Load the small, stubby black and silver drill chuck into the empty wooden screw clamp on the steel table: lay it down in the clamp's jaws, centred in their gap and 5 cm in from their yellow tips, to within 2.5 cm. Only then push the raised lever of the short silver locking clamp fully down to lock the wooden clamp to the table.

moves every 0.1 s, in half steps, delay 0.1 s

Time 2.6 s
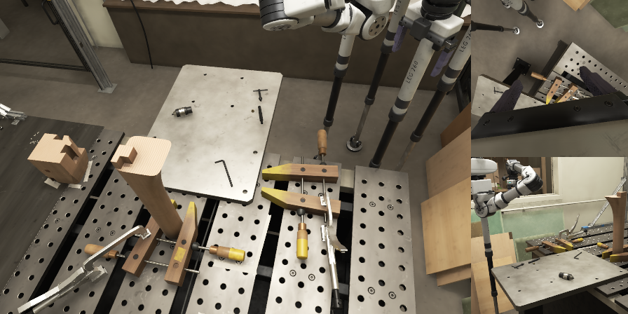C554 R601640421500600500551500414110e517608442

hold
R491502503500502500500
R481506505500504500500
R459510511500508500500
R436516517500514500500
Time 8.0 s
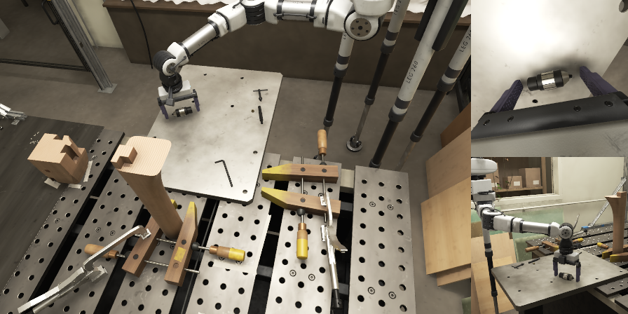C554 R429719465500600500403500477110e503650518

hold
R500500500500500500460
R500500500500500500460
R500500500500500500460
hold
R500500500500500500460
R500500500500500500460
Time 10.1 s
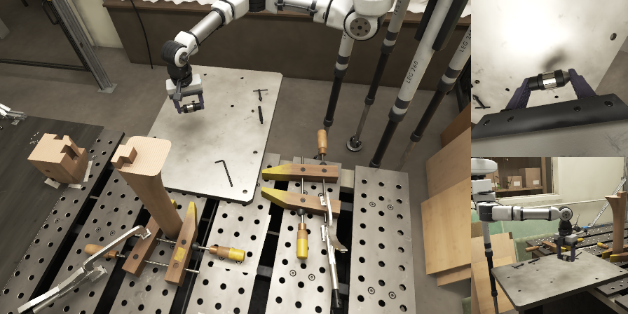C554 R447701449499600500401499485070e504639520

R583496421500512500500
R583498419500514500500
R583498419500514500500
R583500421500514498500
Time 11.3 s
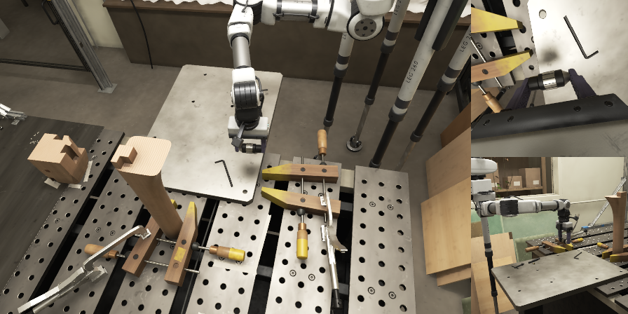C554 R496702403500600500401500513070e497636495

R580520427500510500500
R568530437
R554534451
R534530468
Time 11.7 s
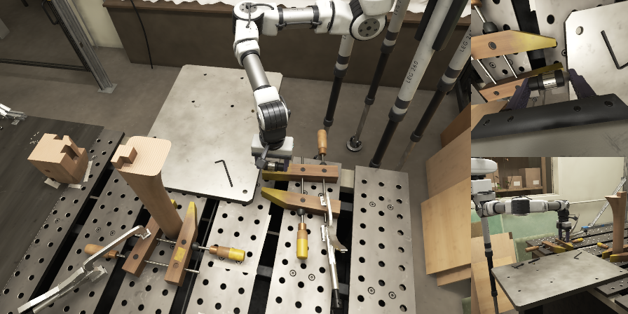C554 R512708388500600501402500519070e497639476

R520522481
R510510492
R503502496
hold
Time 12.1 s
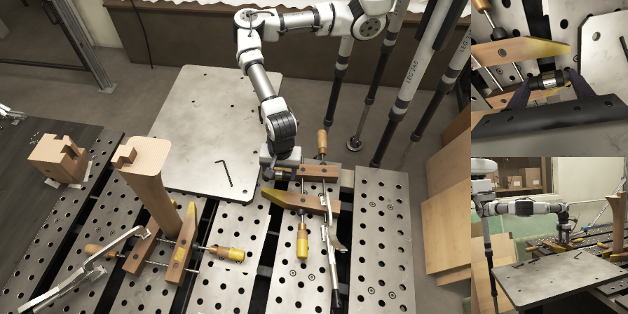C554 R515711385500600500402500519070e497640473

hold
R500506500
R500516498
R501532496
R501542494498502500500
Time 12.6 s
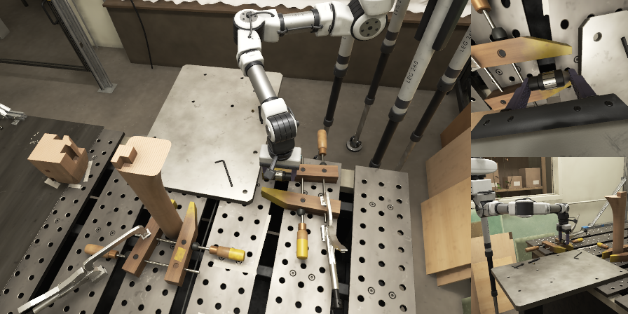C554 R515712385500600500402500518070e497641473

R501544496
R500538498
R500532500
R500526500
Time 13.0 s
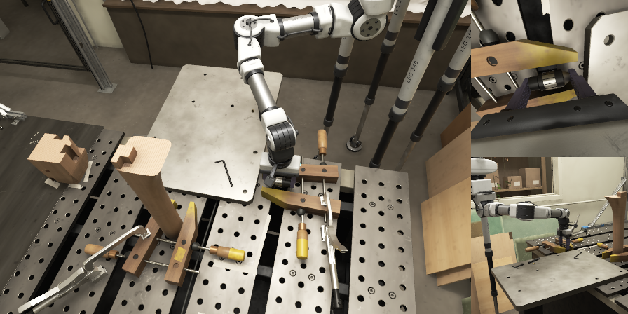C554 R515722384500600500402500519070e497646471

R500518500
R500508500
R500502500
hold
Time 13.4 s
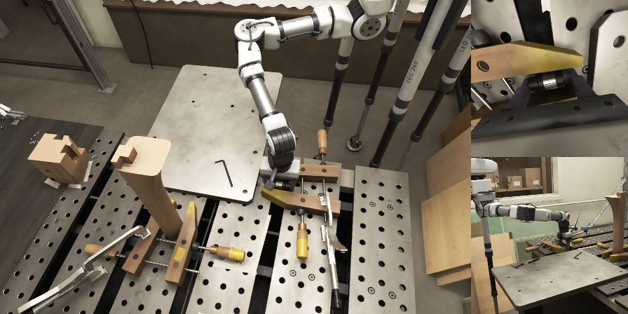C554 R515725384500600500402500519070e497648471

hold
hold
R500500500500500500513
hold
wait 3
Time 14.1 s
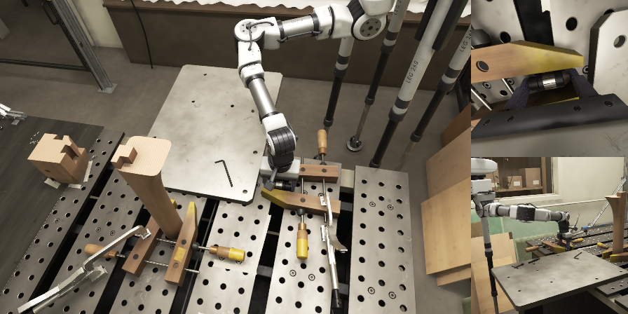C554 R515725384500600500402500519082e497648471

hold
R500494500
R500486500
R500468500
R500450500
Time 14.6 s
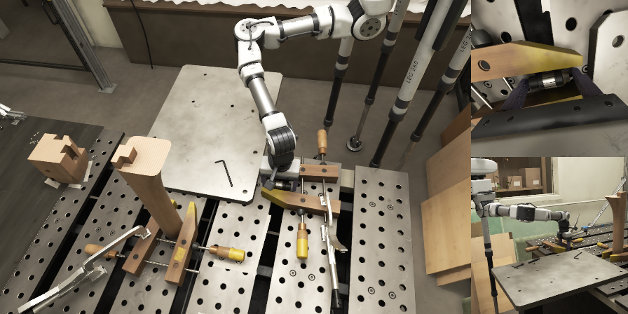C554 R515724384500600499402500519083e497647471

R500438500
R500436500
R500446500
R500462500
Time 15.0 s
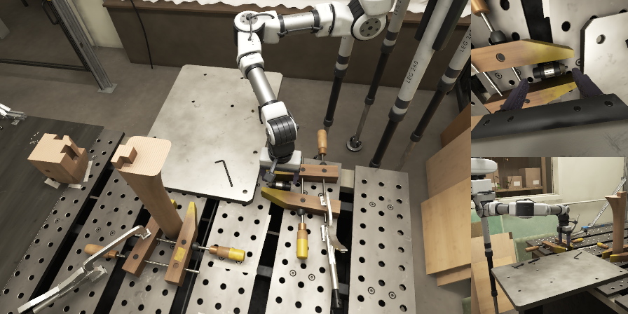C554 R515713384500600499402500519083e497641472

R500480500
R500492500
Re500504500
hold
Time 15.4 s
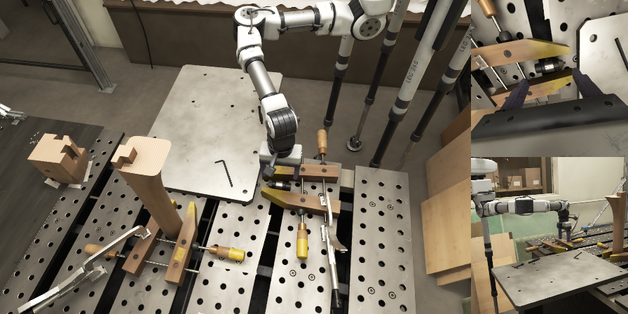C554 R515707384500600499402500519083e497638473

hold
R503490494500500500460
R508478489500500500460
R516460478500498500460
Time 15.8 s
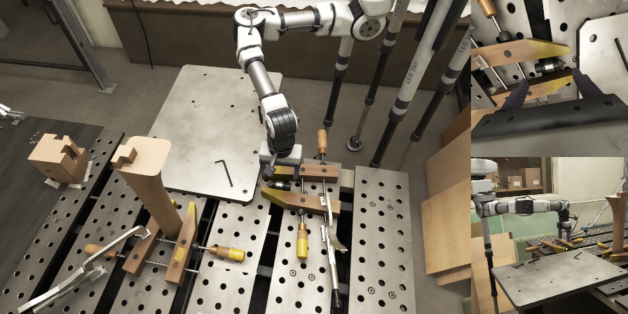C554 R516706384500600500402500519083e497638472

R522448465498498502460
R535438449494496501460
R546434437490494500460
R553438428489492502460
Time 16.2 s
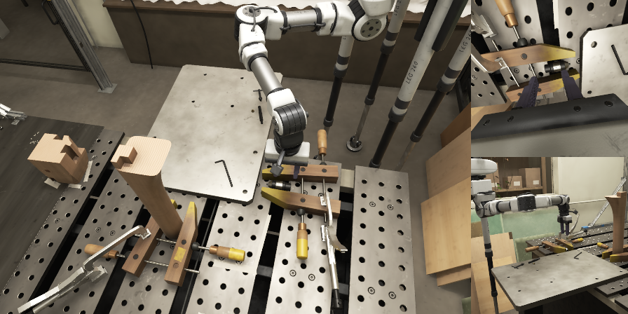C554 R521695375499600497401500517043e500632464

R554444424487492502462
R555450418487492502500
R554456414487492502500
R553462408487492502500
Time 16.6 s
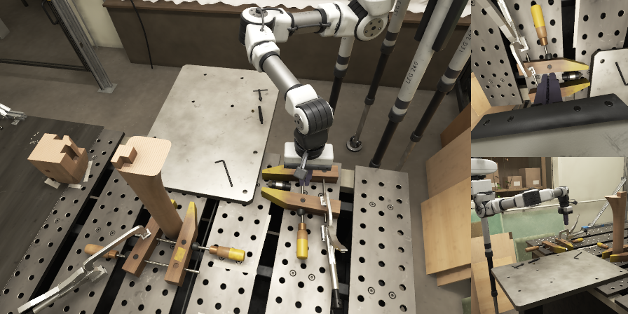C554 R531685362499599490401500512000e503629454

R549468405487492502500
R542478402490494500500
R534488398492496501500
R522500402
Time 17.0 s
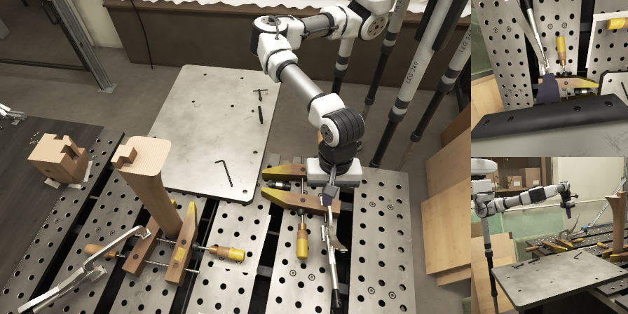C554 R541678343499598482400500507000e511627438

R510512410
R501526427
R498536443
R496540455
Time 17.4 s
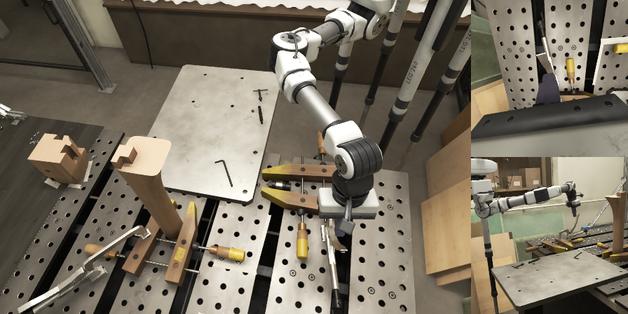C554 R544680323499598480400500506000e524631421

R495544460
R496546465
R497548469
R497550473
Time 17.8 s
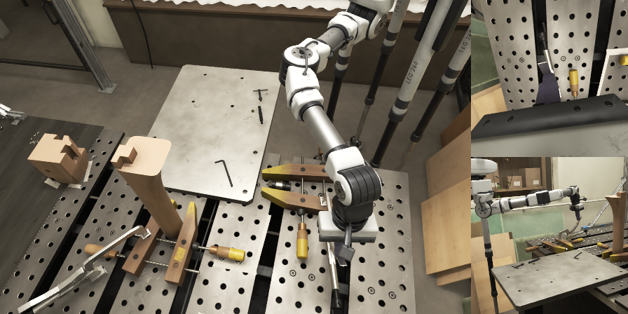C554 R544689315499598480400500506000e529637415

R498552477
R497552481
R498546487
R499534494
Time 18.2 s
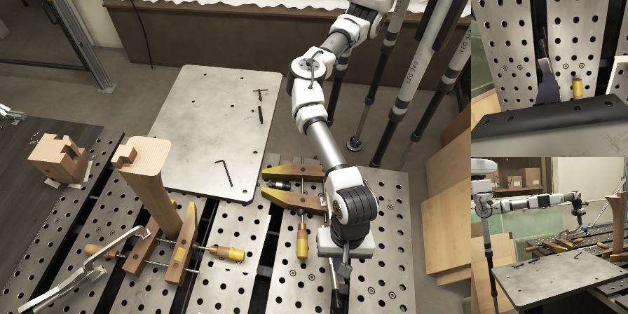C554 R543699310499598479400500506000e533642412

R499520496
R500510498
hold
hold
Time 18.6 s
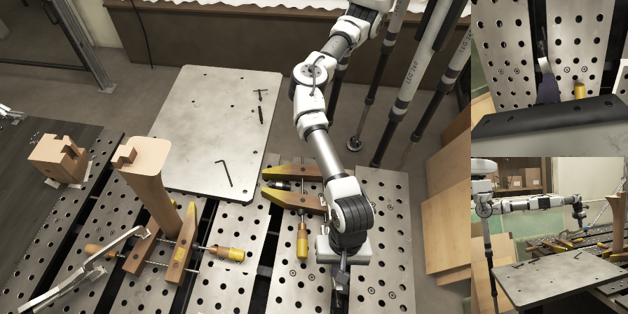C554 R543703309499598479400500506000e533643411

R500490502500500500540
R501478504500500500540
R500456510500500500540
R501440514500500500540
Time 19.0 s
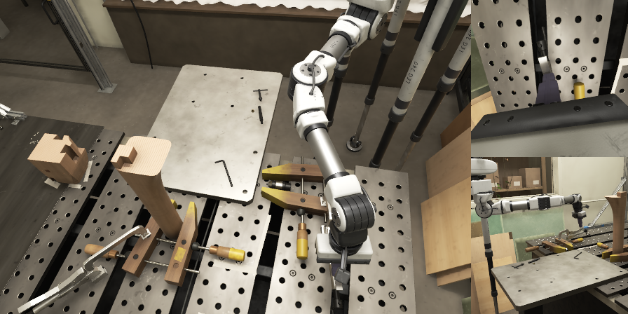C554 R543701310498598479400500506000e533642412

R498422520500500500540
R502414525500498500540
R500418524500500500540
R500434522500500500540
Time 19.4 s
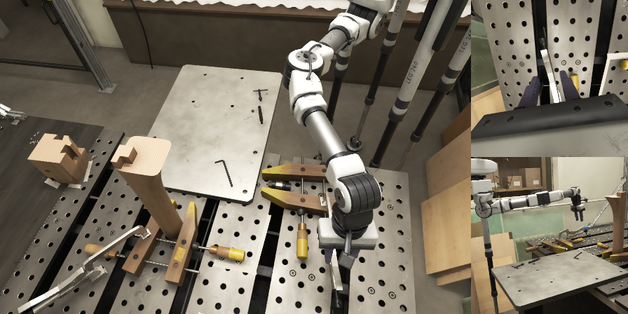C554 R543684315498598479400500506054e529632416

R499456516502500498540
R500472510502500498535
R501488504
hold
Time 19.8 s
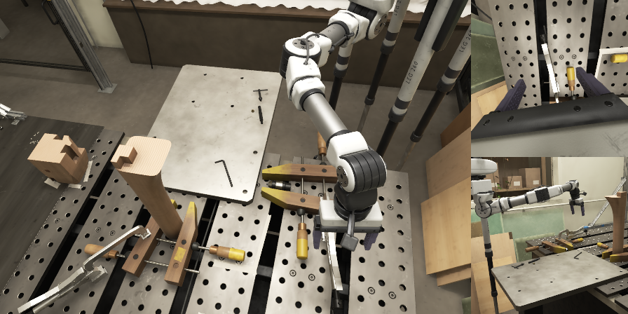C554 R543675318499598480400500506110e528629418

R500500500
hold
hold
hold
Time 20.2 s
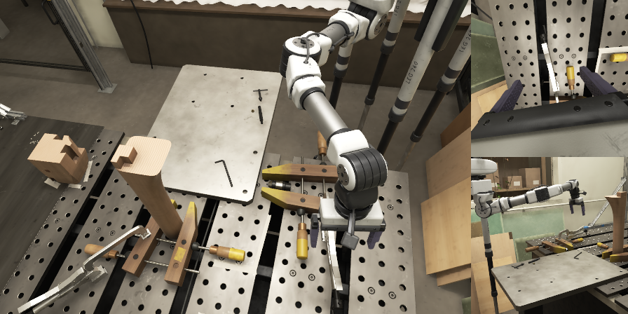C554 R543675318499598480400500506110e528629418

hold
hold
hold
hold
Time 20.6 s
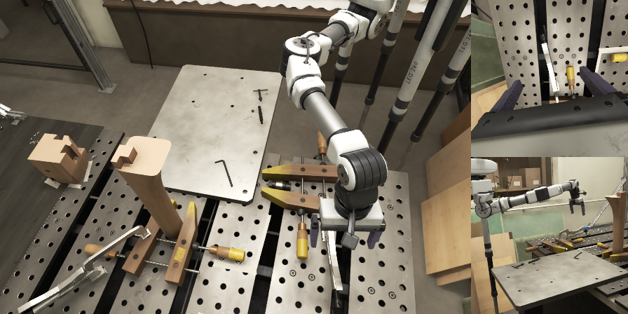C554 R543675318499598480400500506110e528629418

done
